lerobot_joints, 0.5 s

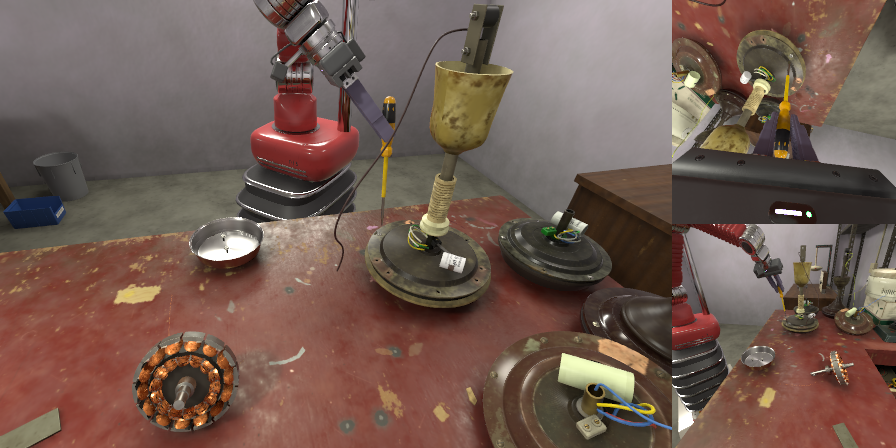R joints -35 27 84 44 67 -112, 447 507 265, -26 60 -75, -80 -57 -18, 23. Camera 1030 728 479, -73 -39 -57, -50 87 4
{"j1.pos": -34.6, "j2.pos": 26.6, "j3.pos": 84.1, "j4.pos": 44.3, "j5.pos": 67.2, "j6.pos": -112.2, "grip.pos": 18}

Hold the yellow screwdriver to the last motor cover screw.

{"j1.pos": -34.5, "j2.pos": 27.1, "j3.pos": 85.2, "j4.pos": 44.9, "j5.pos": 66.1, "j6.pos": -113.5, "grip.pos": 0}
